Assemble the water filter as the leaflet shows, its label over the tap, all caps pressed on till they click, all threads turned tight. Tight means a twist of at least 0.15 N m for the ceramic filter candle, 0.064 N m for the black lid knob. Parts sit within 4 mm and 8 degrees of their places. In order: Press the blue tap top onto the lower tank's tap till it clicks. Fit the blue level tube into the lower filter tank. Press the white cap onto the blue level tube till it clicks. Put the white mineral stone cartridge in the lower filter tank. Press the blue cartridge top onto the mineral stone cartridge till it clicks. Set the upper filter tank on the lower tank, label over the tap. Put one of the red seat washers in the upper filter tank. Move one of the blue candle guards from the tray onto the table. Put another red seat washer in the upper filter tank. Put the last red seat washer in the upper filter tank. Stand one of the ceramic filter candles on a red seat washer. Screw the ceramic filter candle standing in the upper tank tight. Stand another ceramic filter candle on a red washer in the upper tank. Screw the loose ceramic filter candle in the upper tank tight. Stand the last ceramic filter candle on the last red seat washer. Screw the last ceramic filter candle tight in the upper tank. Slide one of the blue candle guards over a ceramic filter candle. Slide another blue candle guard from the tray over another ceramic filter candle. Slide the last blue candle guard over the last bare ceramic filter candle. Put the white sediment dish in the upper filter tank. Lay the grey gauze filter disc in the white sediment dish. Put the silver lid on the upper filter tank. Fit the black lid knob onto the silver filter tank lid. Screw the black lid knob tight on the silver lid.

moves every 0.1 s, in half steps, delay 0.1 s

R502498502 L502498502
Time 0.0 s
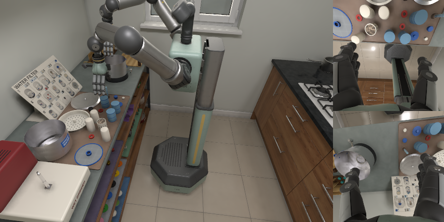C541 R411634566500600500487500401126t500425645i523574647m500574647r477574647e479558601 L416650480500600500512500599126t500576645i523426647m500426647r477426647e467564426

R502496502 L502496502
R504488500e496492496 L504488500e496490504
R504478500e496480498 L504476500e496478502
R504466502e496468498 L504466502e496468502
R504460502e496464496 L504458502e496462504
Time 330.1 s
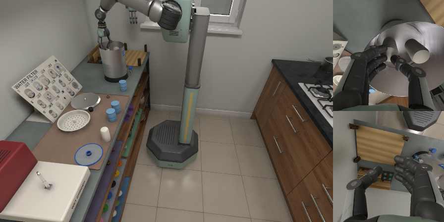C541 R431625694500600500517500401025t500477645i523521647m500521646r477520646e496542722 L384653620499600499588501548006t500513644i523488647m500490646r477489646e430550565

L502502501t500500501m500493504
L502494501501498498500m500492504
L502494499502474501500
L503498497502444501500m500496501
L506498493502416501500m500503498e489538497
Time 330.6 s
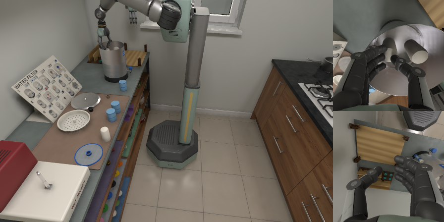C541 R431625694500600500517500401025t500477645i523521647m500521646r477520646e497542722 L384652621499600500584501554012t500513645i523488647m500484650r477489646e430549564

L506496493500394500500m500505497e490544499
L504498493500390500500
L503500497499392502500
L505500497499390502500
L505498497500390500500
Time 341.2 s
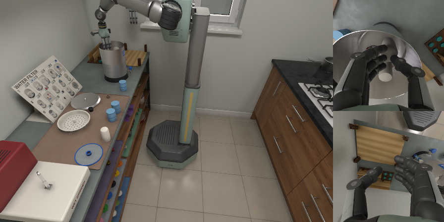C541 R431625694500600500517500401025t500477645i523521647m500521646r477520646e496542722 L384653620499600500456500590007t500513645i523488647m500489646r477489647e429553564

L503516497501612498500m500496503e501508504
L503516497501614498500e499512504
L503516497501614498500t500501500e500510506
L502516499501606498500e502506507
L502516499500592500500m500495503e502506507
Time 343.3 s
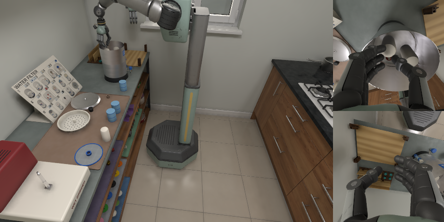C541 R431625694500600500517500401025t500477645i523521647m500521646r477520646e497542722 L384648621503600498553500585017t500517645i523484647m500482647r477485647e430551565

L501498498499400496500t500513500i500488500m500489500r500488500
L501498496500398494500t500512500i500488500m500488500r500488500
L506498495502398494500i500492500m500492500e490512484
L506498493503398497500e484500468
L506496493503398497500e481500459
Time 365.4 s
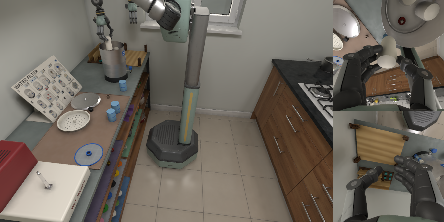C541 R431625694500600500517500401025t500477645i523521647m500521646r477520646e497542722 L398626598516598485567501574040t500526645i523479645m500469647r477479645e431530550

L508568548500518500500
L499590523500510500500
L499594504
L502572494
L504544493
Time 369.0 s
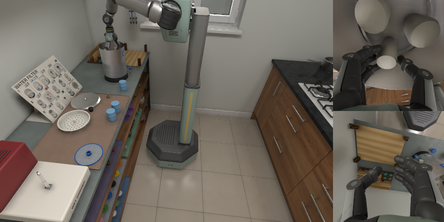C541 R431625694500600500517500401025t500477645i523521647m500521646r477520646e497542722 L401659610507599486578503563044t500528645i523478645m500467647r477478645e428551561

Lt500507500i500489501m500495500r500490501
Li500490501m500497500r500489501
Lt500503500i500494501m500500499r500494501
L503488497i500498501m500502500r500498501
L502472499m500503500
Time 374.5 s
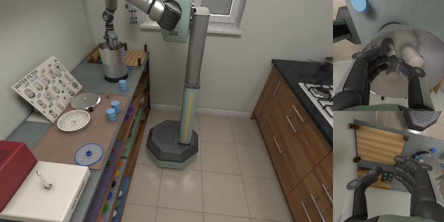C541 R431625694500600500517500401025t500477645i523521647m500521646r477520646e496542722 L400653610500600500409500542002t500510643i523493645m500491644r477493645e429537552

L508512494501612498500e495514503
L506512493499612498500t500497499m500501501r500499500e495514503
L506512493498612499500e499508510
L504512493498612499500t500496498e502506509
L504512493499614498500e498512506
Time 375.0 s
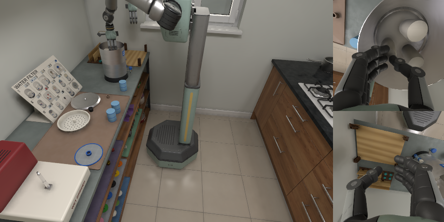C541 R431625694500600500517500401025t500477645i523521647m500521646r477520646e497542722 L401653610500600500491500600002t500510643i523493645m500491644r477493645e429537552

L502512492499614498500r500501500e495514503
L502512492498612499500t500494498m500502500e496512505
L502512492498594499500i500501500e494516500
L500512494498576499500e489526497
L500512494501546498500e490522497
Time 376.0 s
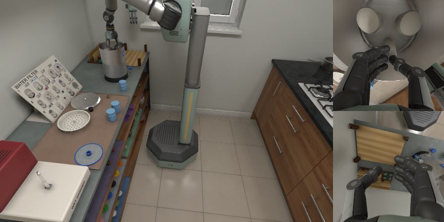C541 R431625694500600500517500401025t500477645i523521647m500521646r477520646e496542722 L401653610500600500590500544000t500510643i523493645m500492644r477493645e427539550

L500496494500498500500
L500494494499476502500i500499501
L502494494499446502500t500498500
L505496497500420500500t500505503i500496502m500497502r500496502
L505498497500400500500
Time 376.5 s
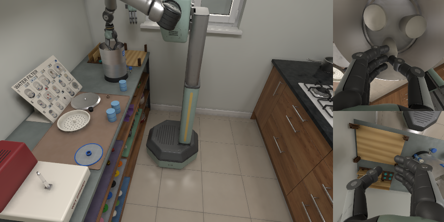C541 R431625694500600500517500401025t500477645i523521647m500521646r477520646e496542722 L401652609500600499579500561000t500508642i523492645m500492645r477492645e426540549

L503498497499392502500i500497501m500497501r500497501
L503500497499390502500
L503500497499388502500t500501500
L503500497499390502500
L502498499499390502500
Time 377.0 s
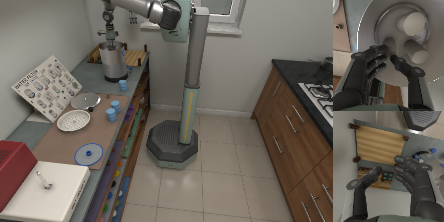C541 R431625694500600500517500401025t500477645i523521647m500521646r477520646e497542722 L401652609500600499490501600007t500513645i523489647m500489647r477489647e422549544

L502498499499388502500e494526498
L503500497499390502500e499510504
L503500497499388502500e501502504
L502498499499388502500e501502504
L502498499502388501500e502496507
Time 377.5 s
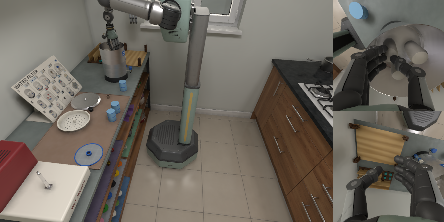C541 R431625694500600500517500401025t500477645i523521647m500521646r477520646e497542722 L401652609500600499408500540007t500513645i523489647m500488647r477489646e421553543

L503500497502388501500e501500504
L503498497499388502500e500506506
L502498499499388502500e501504504
L502500499499388502500e501504504
L503500497500388500500e501502504
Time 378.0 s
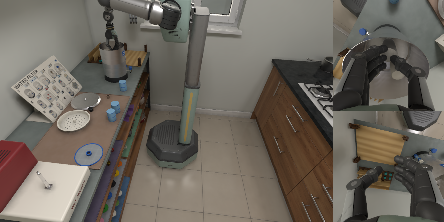C541 R431625694500600500517500401025t500477645i523521647m500521646r477520646e497542722 L401652610500600499420500440007t500513645i523489647m500488646r477489646e421553543

L503498497500388500500e499506502
L501498496499388502500e501502504
L501500496499388502500e502496507
L502498499501388502500e501500504
L502498499501392502500e501502504
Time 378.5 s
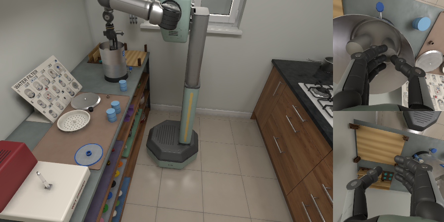C541 R431625694500600500517500401025t500477645i523521647m500521646r477520646e497542722 L401652610500600499514499401007t500513645i523489647m500489646r477489646e421553544

L503498497500404500500
L503498497500428500500
L501504496500456500500
L501508496
L503512497e501502504
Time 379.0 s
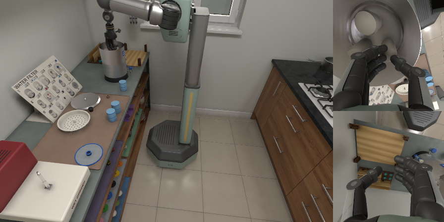C541 R431625694500600500517500401025t500477645i523521647m500521646r477520646e497542722 L401652610501600500579499438007t500513645i523489647m500489646r477489646e421556543

L504516495500504500500
L504516495500528500500
L504516495500558500500m500498502
L503516497498586499500
L503516497499606498500m500498503
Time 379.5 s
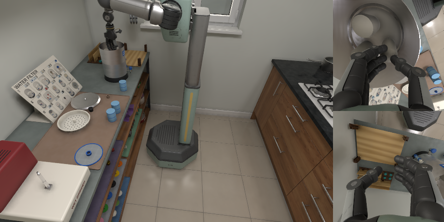C541 R431625694500600500517500401025t500477645i523521647m500521646r477520646e496542722 L401653610500600500565500424006t500513644i523489647m500489645r477489646e421554543

L504516495499616498500
L504516495501618498500
L504516495501618498500t500499501m500496503e509480517
L502516494500620500500e513474525
L501516496498620499500m500495504e515474525
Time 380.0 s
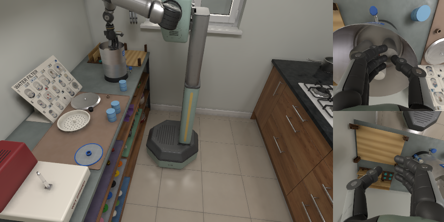C541 R431625694500600500517500401025t500477645i523521647m500521646r477520646e496542722 L401653610500600500467500406006t500514645i523489647m500491645r477489646e423547546

L501516496499618498500m500495504e515478525
L501516496501616498500t500499500m500494504e514480523
L501518496501618498500t500498500
L502518499501616498500m500493504e509496519
L502518499498616499500e502506509
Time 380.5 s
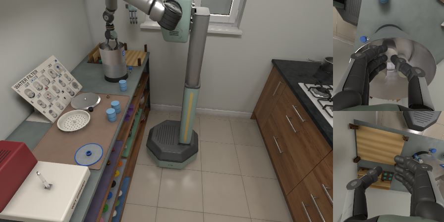C541 R431625694500600500517500401025t500477645i523521647m500521646r477520646e496542722 L401653609500600500401500486006t500514645i523489647m500490646r477489646e428538551

L502518499498616499500m500493504e498512508
L504518499499612498500t500499499m500492504e498512508
L505518497501614498500t500499499e496512505
L505518497501612498500e497512503
L505518497500612500500m500492504e496512505
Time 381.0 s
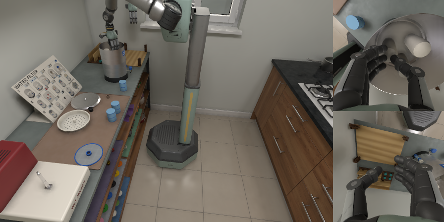C541 R431625694500600500517500401025t500477645i523521647m500521646r477520646e496542722 L401653610500600500439500580006t500513645i523489647m500490646r477489646e429537552

L503516497500612500500m500491504e496512505
L503516497501612498500e496512505
L503516497501614498500e497512503
L503516497501612498500m500491504e498510506
L503516497501614498500e498510506
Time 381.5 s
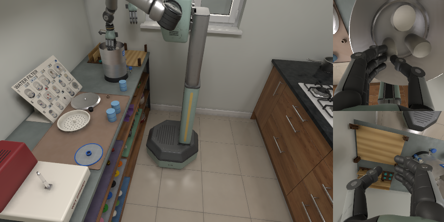C541 R431625694500600500517500401025t500477645i523521647m500521646r477520646e496542722 L401653610500600500538500593005t500512645i523489647m500490646r477489646e429537552

L503516497501608498500t500501500m500490504e498508506
L503516497501592498500e498508506
L503516497501566498500m500490505e500508508
L503516497500534500500m500489505e500508508
Le498512508
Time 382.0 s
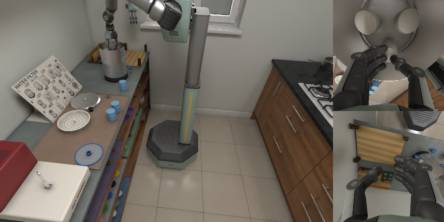C541 R431625694500600500517500401025t500477645i523521647m500521646r477520646e496542722 L401653610500600500595500531006t500513645i523489647m500490646r477489646e429536553

L503516497499504498500m500488505
hold
hold
L503504497t500500501m500487506
L503496497500498500500
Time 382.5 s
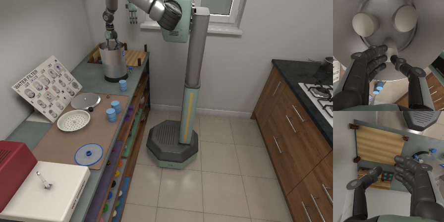C541 R431625694500600500517500401025t500477645i523521647m500521646r477520646e496542722 L401653610500600499596500527006t500513644i523489647m500490646r477489646e430536553

L501496496500472500500m500487505
L501498496500442500500e480528482
L504498495502416501500m500503498
L504498495501398502500m500509496
L506500495499404502500m500510496
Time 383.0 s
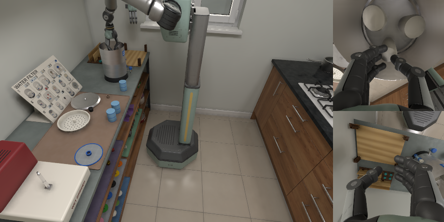C541 R431625694500600500517500401025t500477645i523521647m500521646r477520646e497542722 L401652610500600500578500563018t500513645i523489647m500478651r477489646e426539549

L505498497500446500500
L502498499500484500500
hold
hold
hold
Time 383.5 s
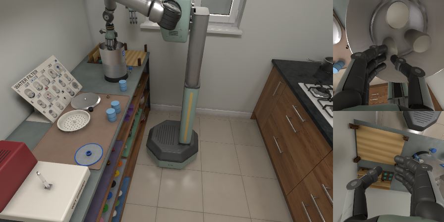C541 R431625694500600500517500401025t500477645i523521647m500521646r477520646e497542722 L401652610500600500543500590008t500513645i523489647m500488647r477489646e425543547

L503496497
L503496497500496500500
L503498497500472500500
L503498497500444500500
L503498497500420500500
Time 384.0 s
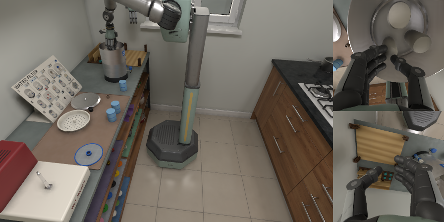C541 R431625694500600500517500401025t500477645i523521647m500521646r477520646e497542722 L401652609500600500535500594008t500513645i523489647m500488647r477489646e424544546

L503500497499402502500
L503500497499394502500
L502498499502394501500
L504498499502394501500
L505500497499392502500e498514501
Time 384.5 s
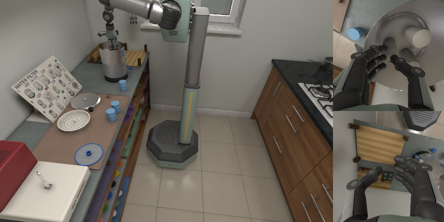C541 R431625694500600500517500401025t500477645i523521647m500521646r477520646e497542722 L401652610501600500448500585008t500513645i523489647m500488647r477489646e421552543

L503500497499394502500e502498507
L502498499500392500500e502498507
L502498499500392500500e501502504
L503498497500394500500e500504506
L503500497500394500500e499504502
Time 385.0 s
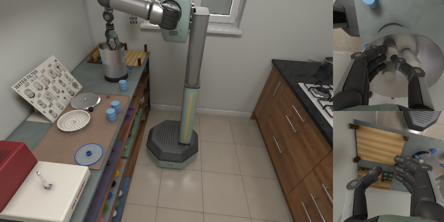C541 R431625694500600500517500401025t500477645i523521647m500521646r477520646e497542722 L401652610500600500400500500008t500513645i523489647m500488647r477489646e421553543

L503500497501394502500e499506502
L503498497501394502500e501500504
L503498497500394500500e501500504
L502498499500394500500e501502504
L504500499500392500500e501500502
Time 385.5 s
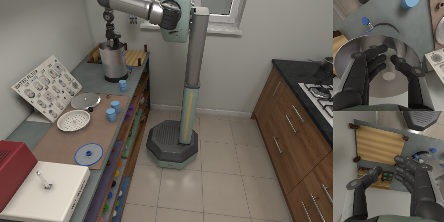C541 R431625694500600500517500401025t500477645i523521647m500521646r477520646e497542722 L401652610500600500448500415008t500513645i523489647m500488647r477489646e421553542

L502498499502392501500e501502504
L503498497502394501500e499504502
L504498495500394500500e499508504
L503498497500396500500
L503498497499410502500
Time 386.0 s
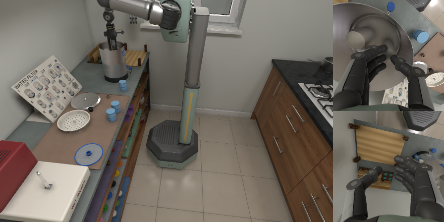C541 R431625694500600500517500401025t500477645i523521647m500521646r477520646e497542722 L402652610500600500545500411008t500513645i523489647m500488647r477489646e421554542

L501500496499430502500
L502504499500462500500
L502508499
L503510497
L503512497500506500500
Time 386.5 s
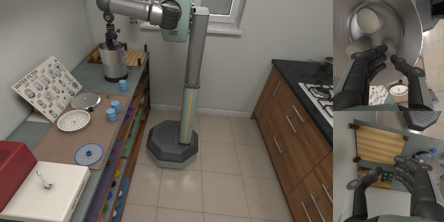C541 R431625694500600500517500401025t500477645i523521647m500521646r477520646e497542722 L402653610500600500584500446007t500513645i523489647m500489647r477489646e420558542

L506512495500530500500
L506512495500560500500
L506510495499588498500t500500499
L505510497499608498500m500498502
L507510498498618499500e508474515
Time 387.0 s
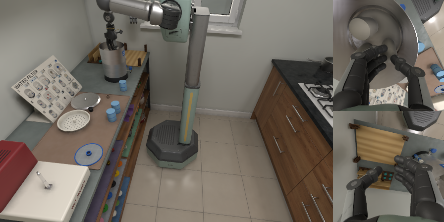C541 R431625694500600500517500401025t500477645i523521647m500521646r477520646e497542722 L401653610499600501556501417006t500513645i523489647m500490645r477489646e420556542

L507510496498616499500e509472517
L507510496499618498500m500496503e511472520
L507510496499618498500t500497499m500495503e511474520
L507510496501618498500m500494504e511474518
L507510498501618498500t500496499m500493504
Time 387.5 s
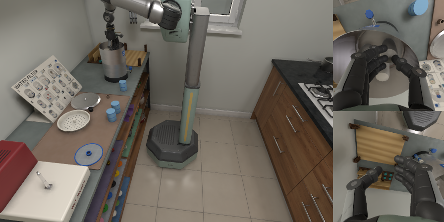C541 R431625694500600500517500401025t500477645i523521647m500521646r477520646e497542722 L401653610500600500452500412006t500516645i523489647m500492645r477489646e423547545

L507510498498618499500m500492504
L507510498498616499500t500495499m500491504
L506510500501618498500t500494499m500490504e519474529
L506510500501620498500m500489505
L508510500499618498500t500494499m500489505e511492520
